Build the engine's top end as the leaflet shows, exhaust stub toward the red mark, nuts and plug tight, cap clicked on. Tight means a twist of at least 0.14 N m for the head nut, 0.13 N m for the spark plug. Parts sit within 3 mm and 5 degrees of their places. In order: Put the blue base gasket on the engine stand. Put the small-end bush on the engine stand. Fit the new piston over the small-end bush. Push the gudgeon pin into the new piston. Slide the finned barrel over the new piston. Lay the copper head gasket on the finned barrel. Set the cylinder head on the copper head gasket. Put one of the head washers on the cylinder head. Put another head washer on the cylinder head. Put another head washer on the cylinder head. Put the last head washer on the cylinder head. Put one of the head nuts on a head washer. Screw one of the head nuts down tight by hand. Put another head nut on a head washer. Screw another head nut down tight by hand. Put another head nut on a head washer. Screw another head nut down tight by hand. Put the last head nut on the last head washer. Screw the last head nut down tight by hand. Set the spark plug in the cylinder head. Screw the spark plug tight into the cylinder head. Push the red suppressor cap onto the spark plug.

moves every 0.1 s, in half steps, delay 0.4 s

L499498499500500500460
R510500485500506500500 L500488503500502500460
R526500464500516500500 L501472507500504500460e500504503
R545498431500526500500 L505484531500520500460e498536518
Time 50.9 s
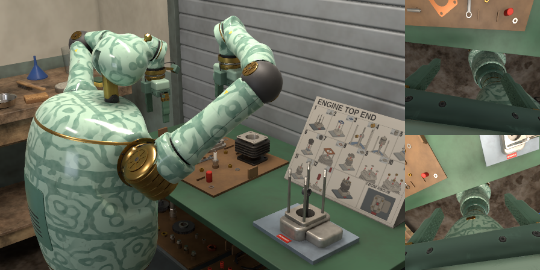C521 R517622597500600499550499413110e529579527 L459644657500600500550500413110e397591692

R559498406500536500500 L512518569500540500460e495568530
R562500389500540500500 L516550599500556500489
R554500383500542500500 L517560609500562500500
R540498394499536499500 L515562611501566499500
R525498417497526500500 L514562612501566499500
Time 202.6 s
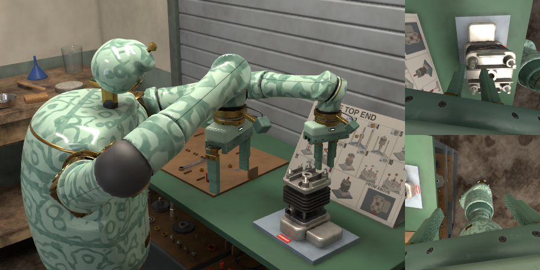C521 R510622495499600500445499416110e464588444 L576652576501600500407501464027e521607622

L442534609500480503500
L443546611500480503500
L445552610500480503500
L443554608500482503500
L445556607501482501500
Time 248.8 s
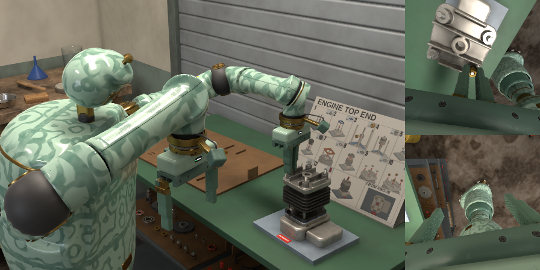C521 R490622462499600500434499425110e437588417 L555656573500600500417500444012e511608631

L501500501499622499500
L501500501499620499500
L501500501500620497500
L501500501500622497500
L501500501500622497500
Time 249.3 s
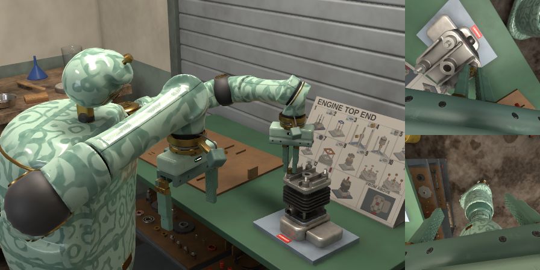C521 R490622462499600500434499425110e437588417 L554656573500600500412500548012e513617630

L501500501499620499500e501522499
L501500501499622499500e501512499
L501500501499622499500e500504500
L501500501499620499500e499502501
L500500500499620499500e499500501
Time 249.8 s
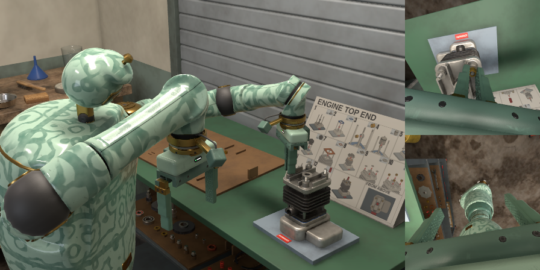C521 R490622462499600500434499425110e437588417 L554656573500600500501500600012e515624629

L500500500499614499500
L500500500499574499500
L500500500499530499500
hold
hold
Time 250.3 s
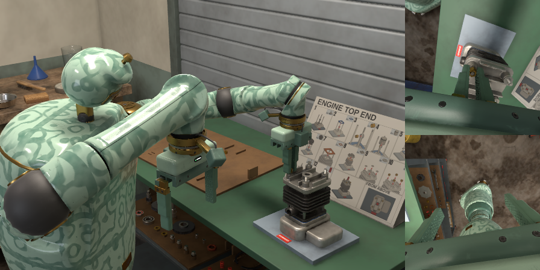C521 R490622462499600500434499425110e437588417 L554656573500600500589500546012e515625628

hold
L500500500500450500510
L500500500500402500500
L500498500500378500500
L499498499500380500500
L499498501500378500500
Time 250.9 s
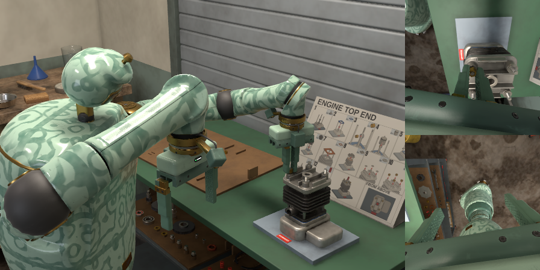C521 R490622462499600500434499425110e437588417 L555656574500600500589500545022e515625628

L499498501500378500500
L500498500500378500500
L499498499500378500500
L499498499500380500500
L499498501500380500500
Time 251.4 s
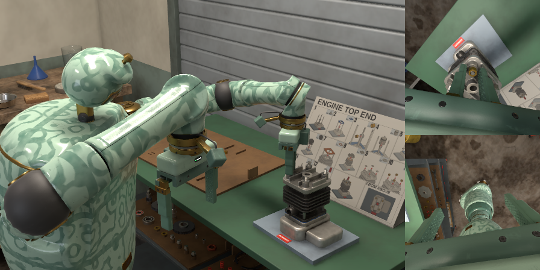C521 R490622462499600500434499425110e437588417 L555656574500600500513500599022e513616630

L499498501499378501500
L499498501499378501500
L500498500500378500500
L500498500501378501500e489460494
L497498500501378501500
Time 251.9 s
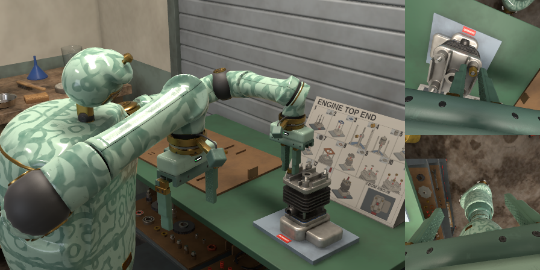C521 R490622462499600500434499425110e437588417 L555656573501600500418500557022e511608631

L497498500500376500500
L499498501500380500500
L499500501499380501500
L500498500499380501500e494482494
L500498500500378500500e499492496
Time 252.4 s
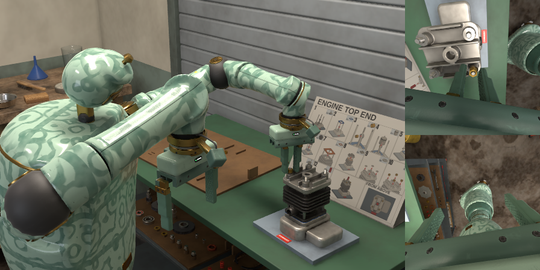C521 R490622462499600500434499425110e437588417 L555656573500600501412501453022e509599629

L500498500500378500500e499496499
L497500500500378500500e500500500
L497500500500378500500e501504501
L499500501500388500500e501504501
L500498500500426500500
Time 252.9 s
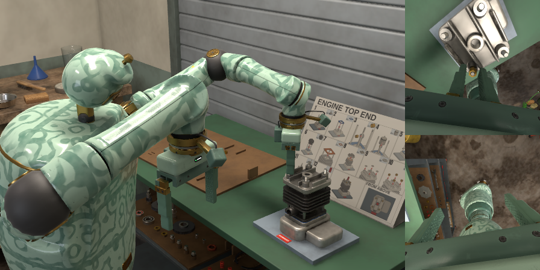C521 R490622462499600500434499425110e437588417 L555656573500600500501500400022e508595628

L500498500
hold
L499500501500500500500
hold
hold
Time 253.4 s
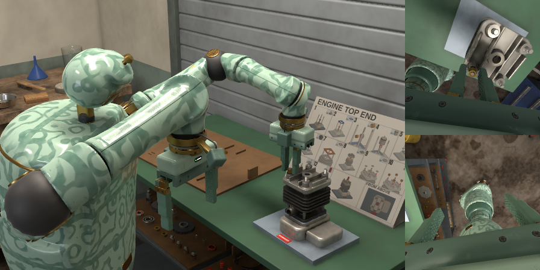C521 R490622462499600499434499425110e437588417 L555656573500600500577500436022e508595628

L499498499500550500478
L499498499500598500500
L500500500499620499500
L500500500499622499500
L499500501500622500500
L499500501500624500500
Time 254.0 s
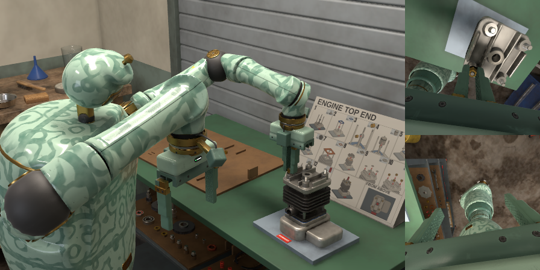C521 R490622462499600500434499425110e437588417 L555656573500600500552500415012e509597628

L499500501500620500500
L499498501500622500500
L499498501500622500500
L499498501500622500500
L499498501499620499500
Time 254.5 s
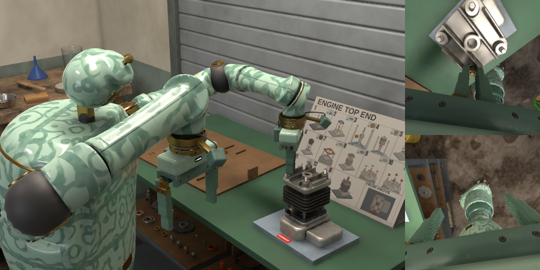C521 R490622462499600500434499425110e437588417 L555656573500600500448500414012e511606630

L499500501499620499500
L500500503499622499500
L500500503501620499500
L501500501500620497500
L501500501500620497500
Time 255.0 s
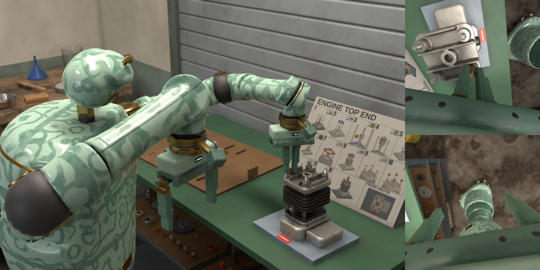C521 R490622462499600500434499425110e437588417 L555656573500600500400500507012e513615631

L501500501499620499500
L501500501499620499500
L501500501499622499500e500514500
L501500501500622497500e500502500
L501500501500622497500e499500501
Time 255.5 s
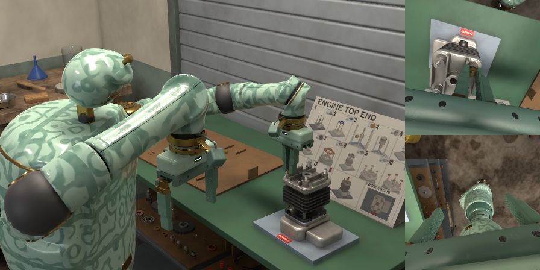C521 R490622462499600500434499425110e437588417 L554656573500600500469500595012e514622629

L501500501499622499500e500504500
L500500500499624499500e500500500
L500500500499614499500e500502500
L500500500499574499500
hold
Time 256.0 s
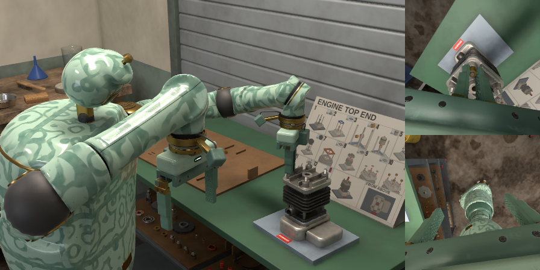C521 R490622462499600500434499425110e437588417 L554656573500600500562500578012e515624629

hold
hold
L500498500500452500510
L500498500500404500500
L500498500500380500500
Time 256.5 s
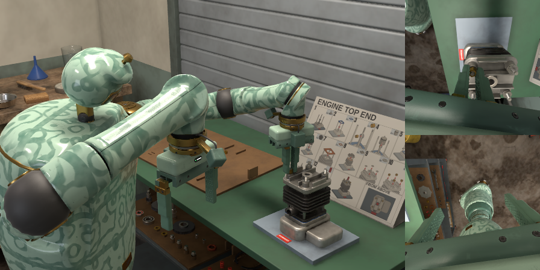C521 R490622462499600500434499425110e437588417 L554656574500600500594500535012e515625629

L500498500500378500500
L500498500500378500500
L499498501500380500500
L497498500500380500500
L499498499500380500500
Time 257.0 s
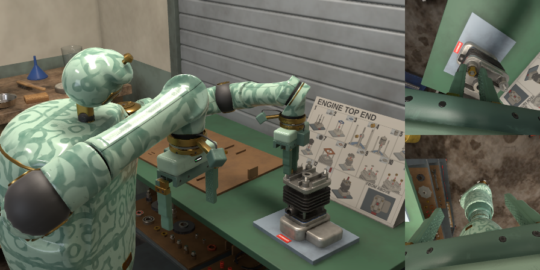C521 R490622462499600500434499425110e437588417 L555656573500600500543500590022e514619630

L500498500499380501500
L500498500499380501500
L499498501501380501500
L497498500501378501500
L497498500500378500500
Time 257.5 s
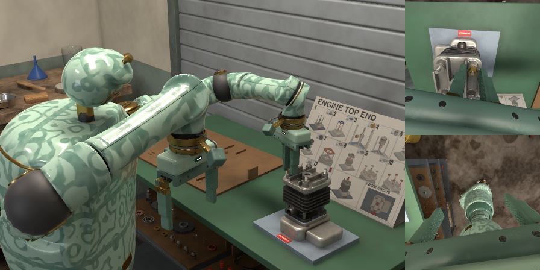C521 R490622462499600500434499425110e437588417 L555656573501600500440501580022e512610631

L500498500500378500500
L500498500500378500500
L500498500499378501500e489462491
L499498501499378501500
L499498501500378500500
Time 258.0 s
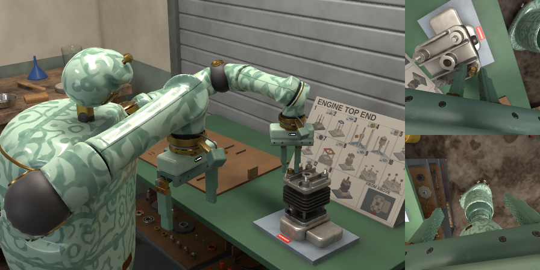C521 R490622462499600499434499425110e437588417 L555656573501600500401501485022e510603630

L499498501500380500500e496482493
L497498500500378500500e499498501
L499500501500378500500e501504501
L500500500500378500500e500504503
L500498500500378500500e499496499
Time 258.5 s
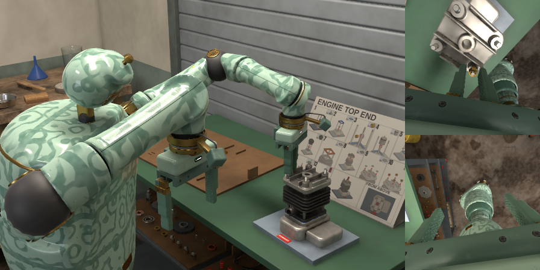C521 R490622462499600500434499425110e437588417 L555656573501600500469500405022e507594628

L500498500499388501500e500500500
L499498501499428501500
L499500501500470500500
hold
hold
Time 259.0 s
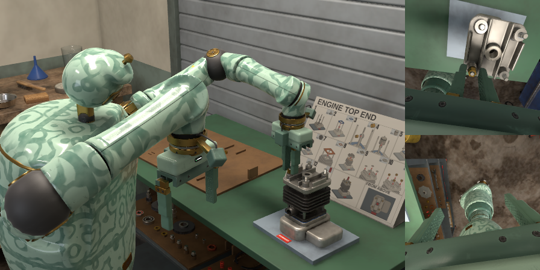C521 R490622462499600500434499425110e437588417 L555656573500600500573500432022e508595628

L499500499500550500478
L499500499500598500500
L500500500500622500500
L500500500499624499500
L500500500499624499500
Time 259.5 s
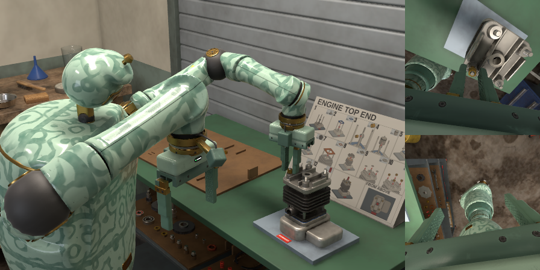C521 R490622462499600500434499425110e437588417 L555656573500600500569500428014e508595628

L500500500500622500500
L500500500500622500500
L500500500500624500500
L500500500499622499500
L500500500499624499500
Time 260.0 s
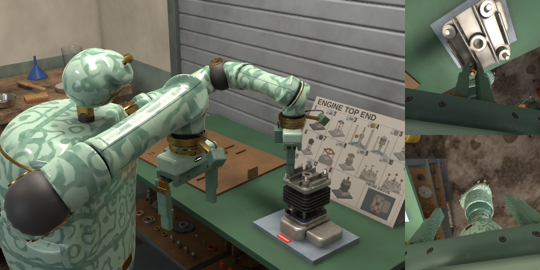C521 R490622462499600500434499425110e437588417 L555656573500600500468500405012e510604630

L500500500499622499500
L500500500499620499500
L500500500499622499500
L500500500499622499500
L500500500499624499500
